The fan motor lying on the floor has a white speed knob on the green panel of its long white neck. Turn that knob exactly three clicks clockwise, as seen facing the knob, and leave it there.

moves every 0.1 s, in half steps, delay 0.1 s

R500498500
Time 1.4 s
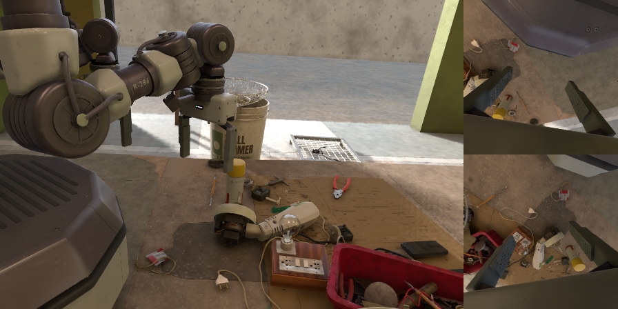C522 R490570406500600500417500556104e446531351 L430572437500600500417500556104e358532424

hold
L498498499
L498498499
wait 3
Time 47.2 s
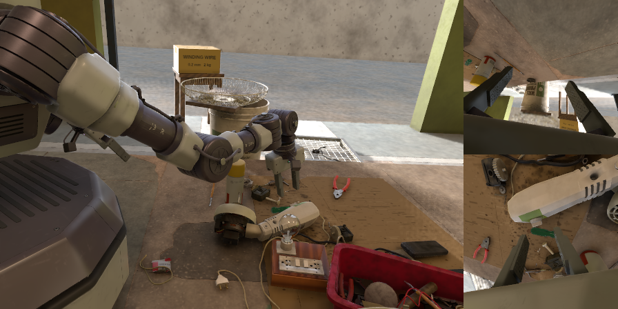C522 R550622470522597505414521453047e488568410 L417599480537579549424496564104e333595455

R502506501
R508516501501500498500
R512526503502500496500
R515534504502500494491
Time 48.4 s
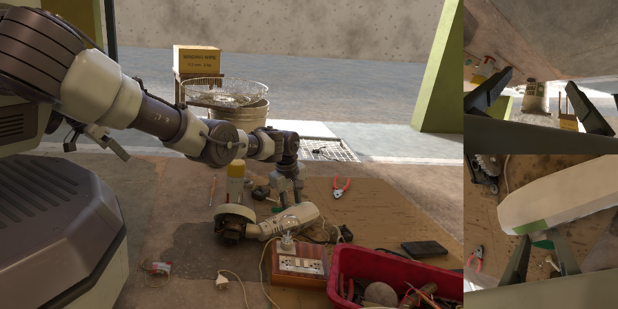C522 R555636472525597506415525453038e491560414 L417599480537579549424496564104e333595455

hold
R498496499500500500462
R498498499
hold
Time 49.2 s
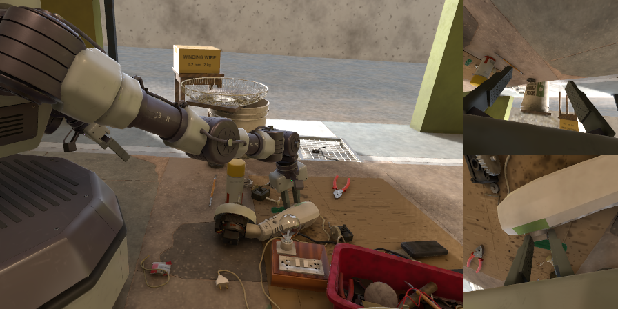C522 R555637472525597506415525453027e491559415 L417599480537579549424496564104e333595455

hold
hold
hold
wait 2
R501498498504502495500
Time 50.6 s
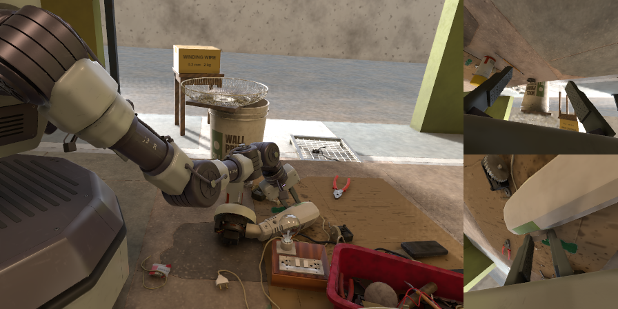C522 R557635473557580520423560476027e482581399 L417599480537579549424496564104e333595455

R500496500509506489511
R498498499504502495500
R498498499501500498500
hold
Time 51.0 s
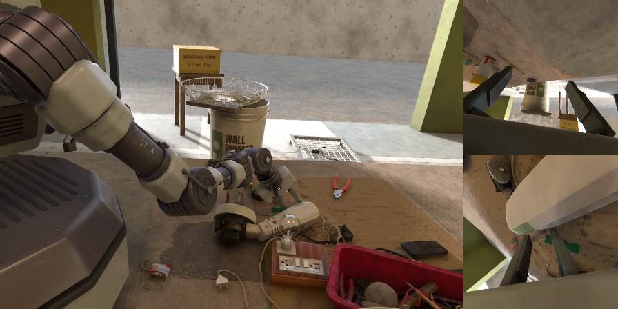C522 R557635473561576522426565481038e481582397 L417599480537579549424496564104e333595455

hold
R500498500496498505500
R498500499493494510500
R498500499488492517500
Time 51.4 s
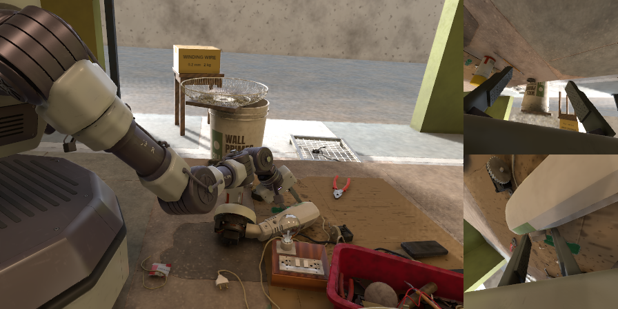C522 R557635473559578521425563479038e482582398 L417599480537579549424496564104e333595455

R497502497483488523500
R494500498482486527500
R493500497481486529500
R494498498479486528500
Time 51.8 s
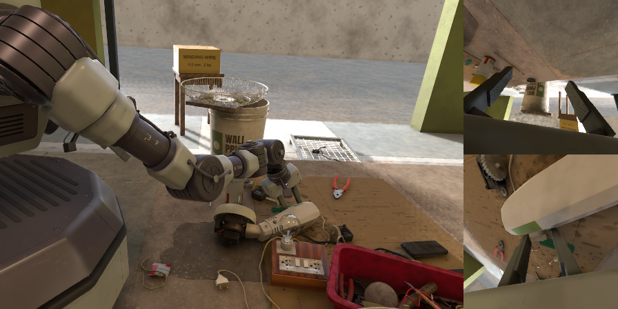C522 R556636472543589515418546465038e485577403 L417599480537579549424496564104e333595455

R494498498480488526500
R494498498488490519500
R494498498493494512500
hold
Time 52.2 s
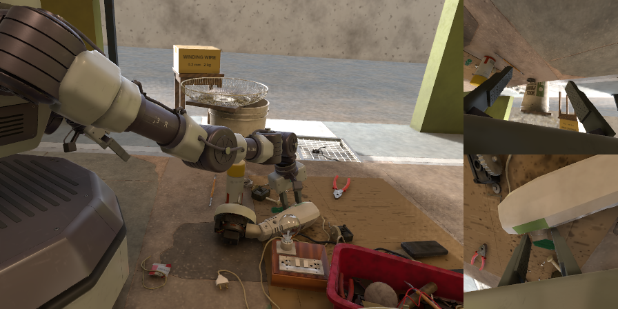C522 R555637472527596507416527454038e490563412 L417599480537579549424496564104e333595455

R500496500499500502500
hold
R500496500500500500462
hold
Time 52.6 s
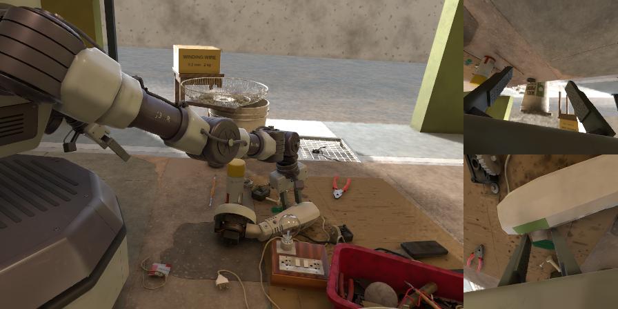C522 R555637472525597506415525453037e492559414 L417599480537579549424496564104e333595455

R498496499
hold
hold
hold
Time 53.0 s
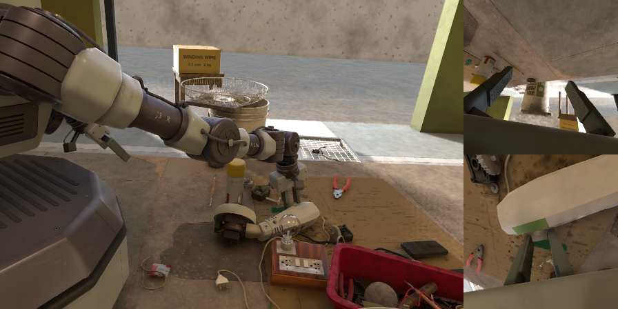C522 R555637472525597506415525453028e492559414 L417599480537579549424496564104e333595455

hold
hold
hold
hold
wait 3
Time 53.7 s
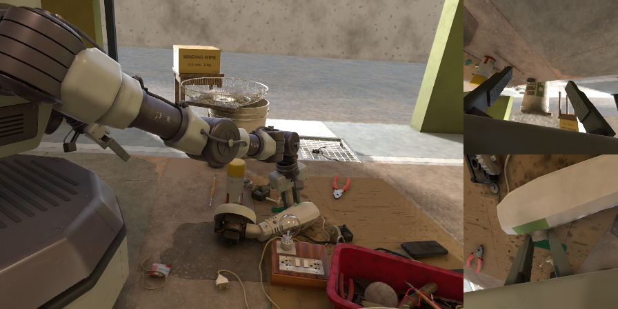C522 R555637472525597506415525453027e492559414 L417599480537579549424496564104e333595455

hold
hold
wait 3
R501496498504502495500
R503496499507506488500
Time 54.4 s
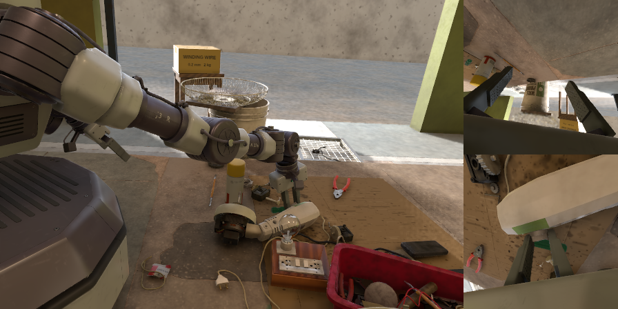C522 R555637472525597506415525453027e492559414 L417599480537579549424496564104e333595455

R504496500513510480500
R504494500517512475500
R504494502519514471500
R504494500519514471500
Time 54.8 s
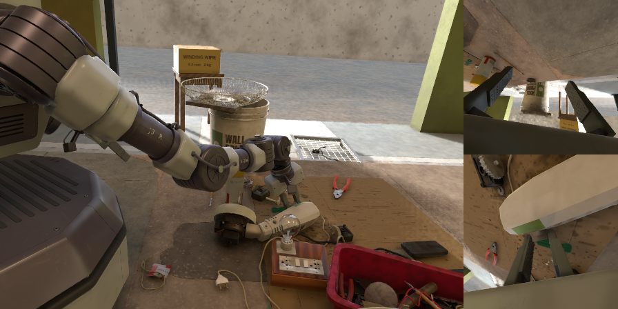C522 R557636473543589515418546466027e485575404 L417599480537579549424496564104e333595455

R504494502521514472500
R502494501520512474500
R500494500514510478500
R499496497508506486511
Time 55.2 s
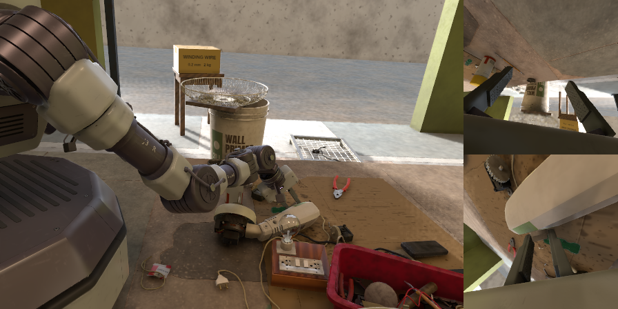C522 R558635473561576522426564480027e482582397 L417599480537579549424496564104e333595455

hold
hold
hold
hold
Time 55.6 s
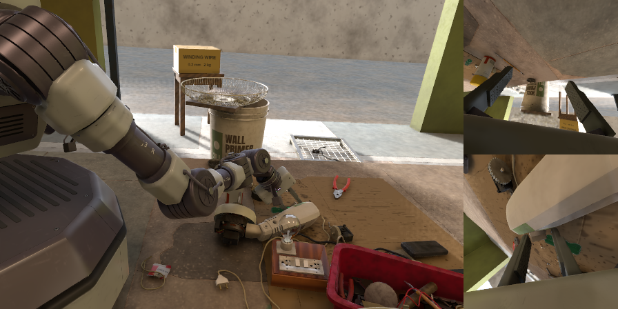C522 R557635473563575522427566482038e482583396 L417599480537579549424496564104e333595455

R499498502496498505500
R497498501493496510500
R495498502488492519500
R493502501483488525500
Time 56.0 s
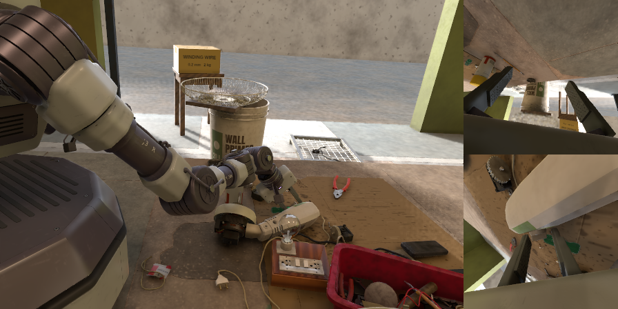C522 R557636473556580520423560476038e483581398 L417599480537579549424496564104e333595455

R495500502481486529500
R494500499479486528500
R491498501479484528500
R491498501481486529500
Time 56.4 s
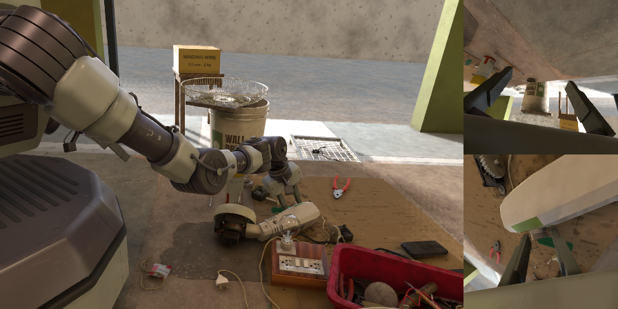C522 R556636473539591513417541462038e486574405 L417599480537579549424496564104e333595455

R494496499486490522500
R494494499492494514500
hold
hold
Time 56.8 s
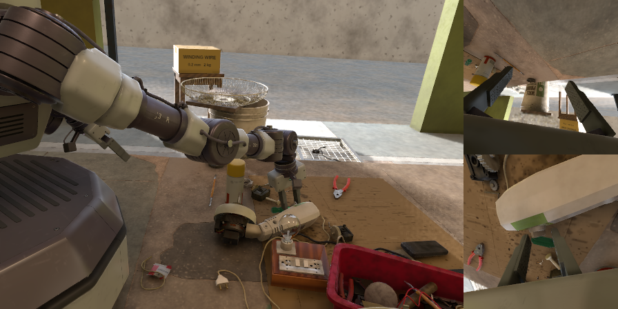C522 R554636473525597506415525453038e491560414 L417599480537579549424496564104e333595455

hold
R498498499500500500462
hold
hold
hold
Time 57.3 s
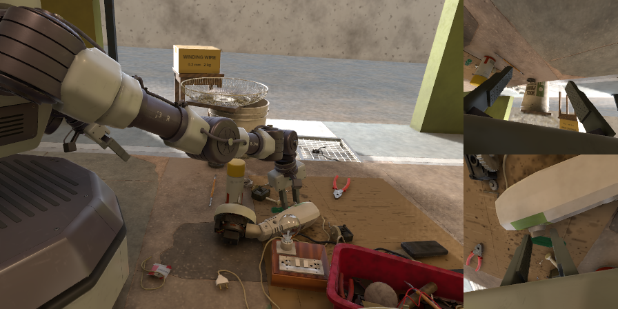C522 R554636473525597506415525453026e491559415 L417599480537579549424496564104e333595455

hold
hold
hold
hold
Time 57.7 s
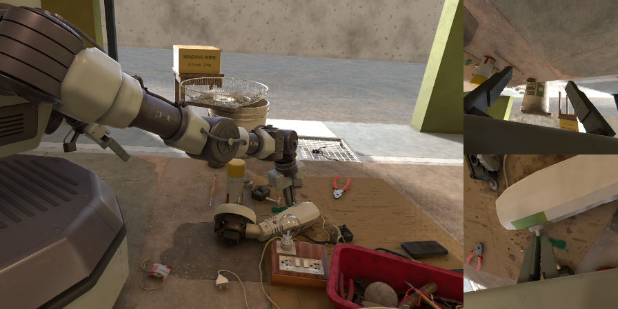C522 R554636473525597506415525453005e491559415 L417599480537579549424496564104e333595455

hold
hold
hold
hold
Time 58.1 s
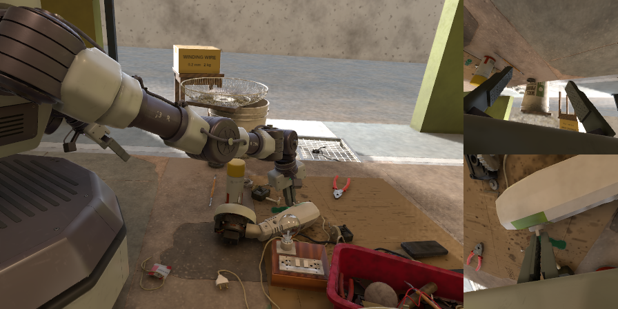C522 R554636473525597507415525453005e491559415 L417599480537579549424496564104e333595455

hold
hold
R501498498502502494500
R503498499507504490500
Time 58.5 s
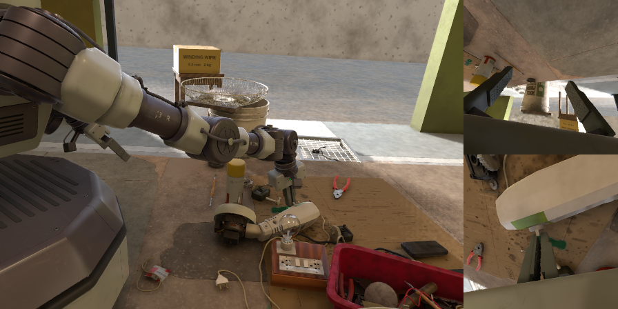C522 R554636473525597507415525453005e491559415 L417599480537579549424496564104e333595455

R504498500511508485500
R504496500515510480500
R504496500517512475500
R504496500517514475500
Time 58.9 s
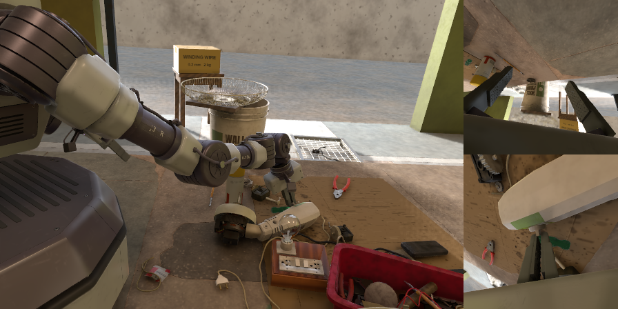C522 R555636474538591513417540461005e488570408 L417599480537579549424496564104e333595455

R504496500517514477500e478538469
R503496499517512477500
R502496501516510478500
R500496500514510482500
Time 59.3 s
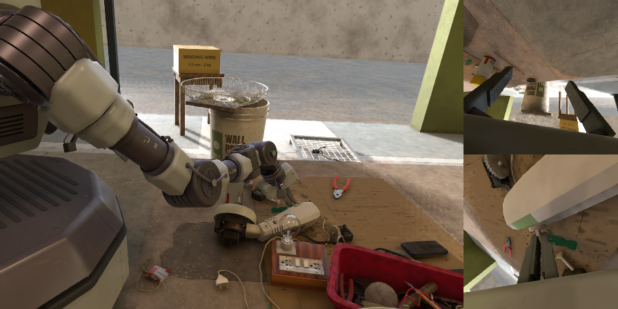C522 R557635474556581520423559475005e483579400 L417599480537579549424496564104e333595455

R500498500509508489500
R498498499505504493500
R498498499503502497500
hold
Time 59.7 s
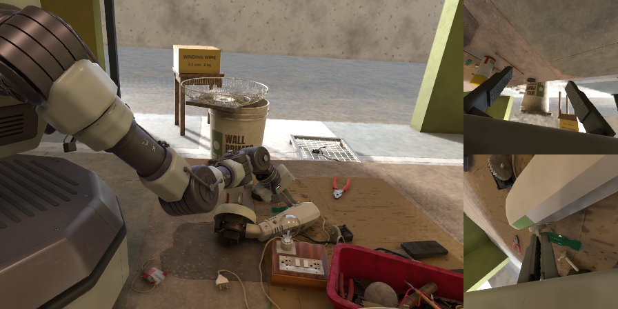C522 R557634474563574522428567482005e482582397 L417599480537579549424496564104e333595455

hold
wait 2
R500498500
hold
hold
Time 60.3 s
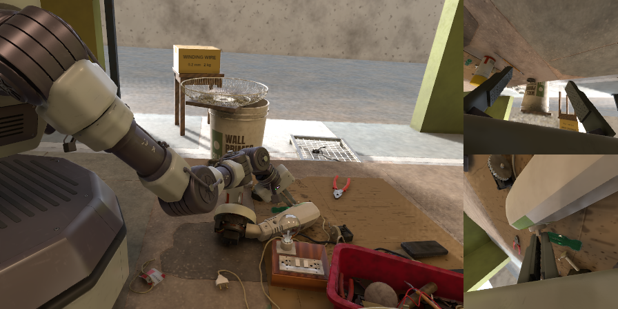C522 R557634474563574522428567483005e482582397 L417599480537579549424496564104e333595455

hold
R500498500500500500510
R500498500500500500509
hold
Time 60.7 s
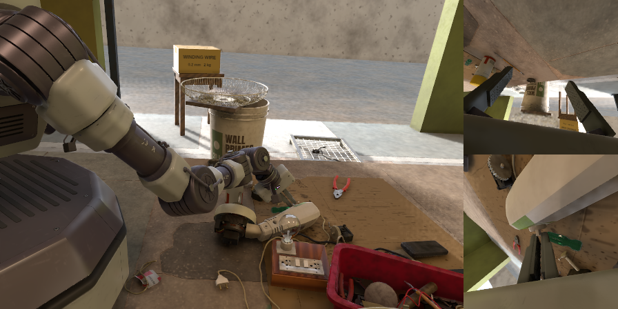C522 R557635474563574522428567482010e482582397 L417599480537579549424496564104e333595455

hold
R498494499500500500512
R493488497
R489480495500500500525
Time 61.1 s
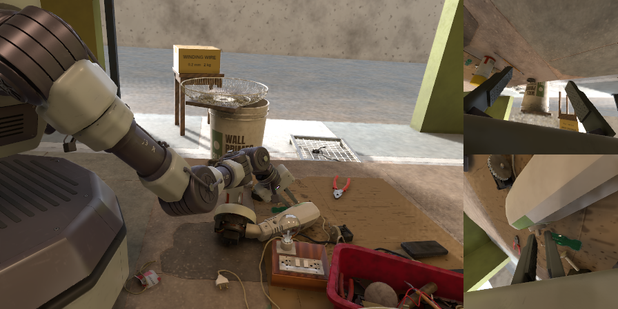C522 R557634474563574522427567482017e482582397 L417599480537579549424496564104e333595455

R485466494
R483450493500500500523
R485436496
R487430494500500500512
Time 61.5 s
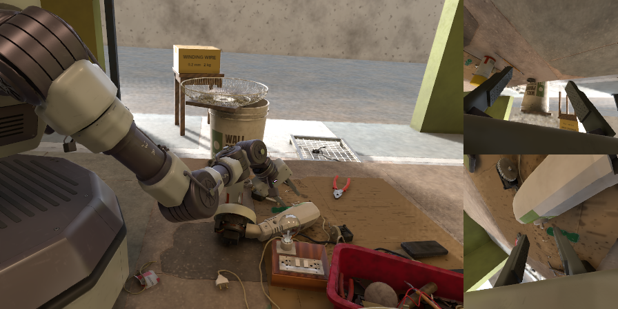C522 R554627473563575522427566482049e483583394 L417599480537579549424496564104e333595455

R488430497
R493440497
R494454498
R496470498
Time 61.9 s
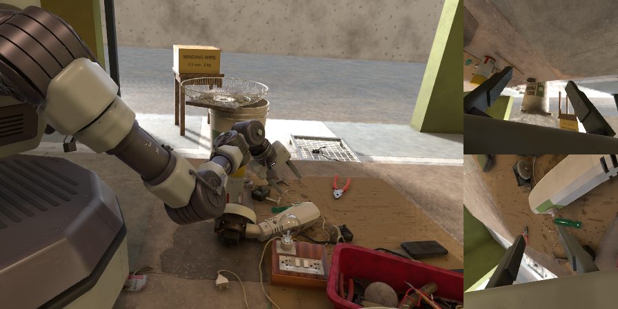C522 R551612472563575522427566482061e487581391 L417599480537579549424496564104e333595455

R498486499
hold
hold
hold
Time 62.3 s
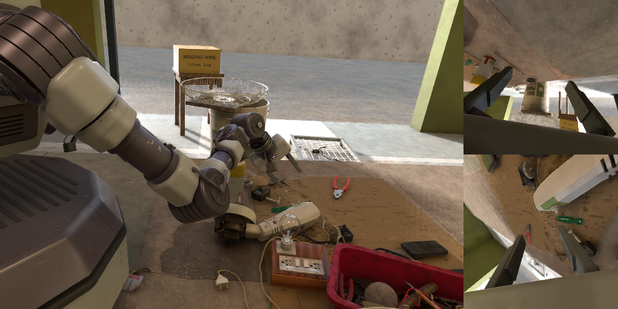C522 R551610472563575522427566482061e488581391 L417599480537579549424496564104e333595455

hold
hold
hold
hold
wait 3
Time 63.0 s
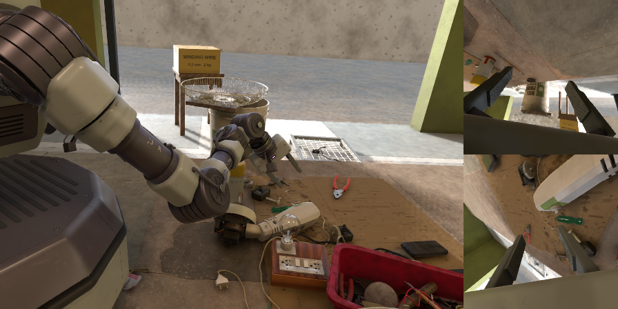C522 R551610472563575522427566482061e488580391 L417599480537579549424496564104e333595455

hold
hold
hold
hold
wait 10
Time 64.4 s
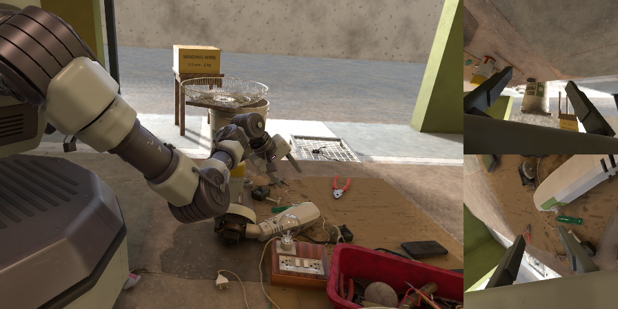C522 R551610472563575522427566482061e488581391 L417599480537579549424496564104e333595455

hold
hold
hold
hold
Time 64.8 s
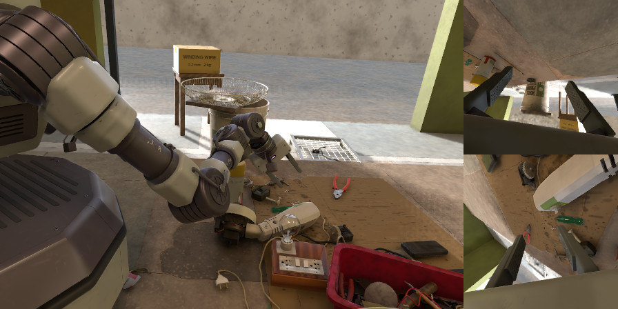C522 R551610472563575522427566482061e488581391 L417599480537579549424496564104e333595455

done
